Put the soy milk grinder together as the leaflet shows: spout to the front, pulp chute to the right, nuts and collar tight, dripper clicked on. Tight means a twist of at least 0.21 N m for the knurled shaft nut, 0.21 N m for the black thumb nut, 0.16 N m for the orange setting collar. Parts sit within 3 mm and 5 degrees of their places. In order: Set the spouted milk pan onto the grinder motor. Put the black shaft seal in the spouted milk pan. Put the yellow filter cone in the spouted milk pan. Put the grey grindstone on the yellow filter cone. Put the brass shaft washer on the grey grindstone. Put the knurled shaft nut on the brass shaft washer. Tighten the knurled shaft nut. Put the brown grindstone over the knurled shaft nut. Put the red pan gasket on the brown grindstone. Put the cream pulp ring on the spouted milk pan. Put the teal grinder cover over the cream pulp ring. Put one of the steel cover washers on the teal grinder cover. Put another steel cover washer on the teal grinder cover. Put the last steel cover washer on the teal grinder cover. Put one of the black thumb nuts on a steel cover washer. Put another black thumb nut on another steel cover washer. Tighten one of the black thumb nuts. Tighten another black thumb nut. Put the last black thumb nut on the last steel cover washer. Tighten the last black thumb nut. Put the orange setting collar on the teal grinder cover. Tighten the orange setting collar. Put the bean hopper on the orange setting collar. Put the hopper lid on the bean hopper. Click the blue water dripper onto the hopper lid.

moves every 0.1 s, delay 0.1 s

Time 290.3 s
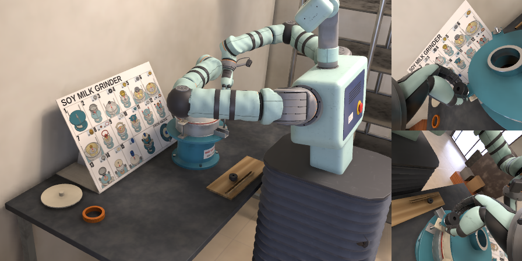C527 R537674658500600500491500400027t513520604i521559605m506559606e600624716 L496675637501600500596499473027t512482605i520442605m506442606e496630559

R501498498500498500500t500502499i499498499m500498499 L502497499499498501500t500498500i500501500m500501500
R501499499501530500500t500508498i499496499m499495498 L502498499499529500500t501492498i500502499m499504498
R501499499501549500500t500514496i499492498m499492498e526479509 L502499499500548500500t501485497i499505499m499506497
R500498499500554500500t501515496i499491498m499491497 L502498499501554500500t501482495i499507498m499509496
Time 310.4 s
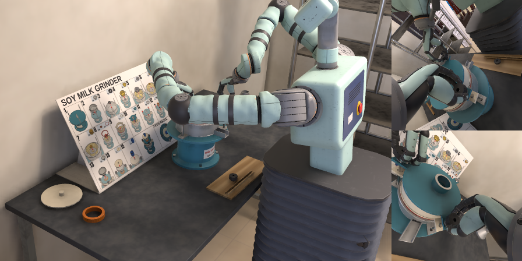C527 R537675658500600500438500579024t512520604i520557605m505557605e586594695 L497675637500600500412500452024t515479604i520444605m505441605e497640560

R500497501500505500500t500501500i500499500m500499500 L503498502500506500500t500499500i500501500m499500500
R501497501501507500500t500499500i500501500m500501500 L503498502500508500500t500501500i500499500m499499500
R501498500501506500500t500499500i500502500m500502500 L503498502500507500500t500501500i500498500m500498500
R501499500500494499500t500499500i500503500m500503500 L502498501500494501500t499500500i500497500m500497500
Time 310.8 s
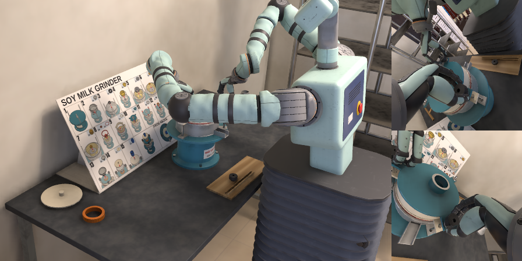C527 R537675658499600500445499584028t511517605i520558605m505558605e584593693 L497675637500600499408500460028t516483605i520444605m505441605e497640563

R501499500500470499500t500498500i500503500m500503500 L501499501500470501500t499501500i500496500m500497500
R502499500500452500500m500503500 L501499501500452500500t498500499m500499500
R502499500500446500500t500498500 L501498500501446500500
R502499500500445500500t500499499i500501500 L501498500501445501500t499501500i500498500
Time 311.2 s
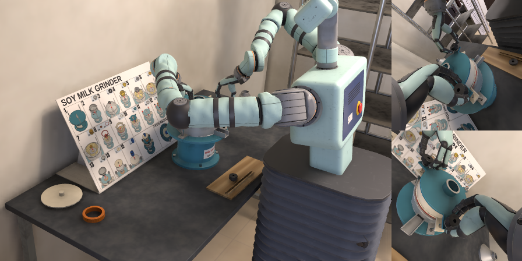C527 R537675658501600501407501537033t511515605i520561605m505562605e595603708 L497675637500600499449499414032t515483604i520440605m505438605e496640549

R502499500499444500500t501500500i500501500 L501498500501445501500
R502499500499445500500i500501500 L500498500501447500500
R501499501499449500500t501501500i500501500m501501500 L500498499501450500500t499500500m500499500
R500499501499451501500e509516507 L500499499501451500500
